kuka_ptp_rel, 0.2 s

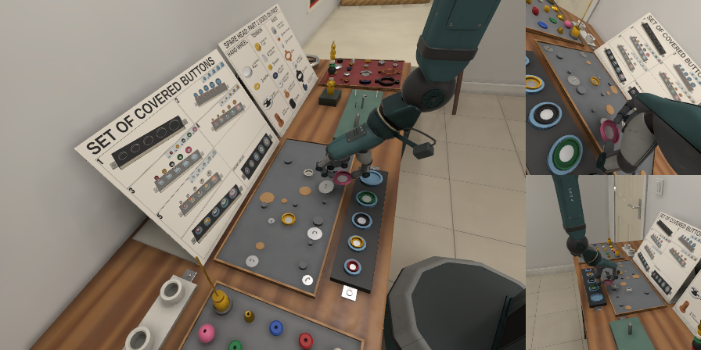R joints -30 45 130 -34 -6, 446 239 45, 6 -4 -100, 82 57 3, 21, tips 16 22 106, 17 71 108, 7 44 66. Torso joints 725. Camera 253 643 474, 55 -49 -68, -74 -67 -12

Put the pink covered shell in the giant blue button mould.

PTP_REL {A1 2.30, A2 -0.90, A3 5.13, A4 -3.93, A5 -0.25}
GRIP(17.2)
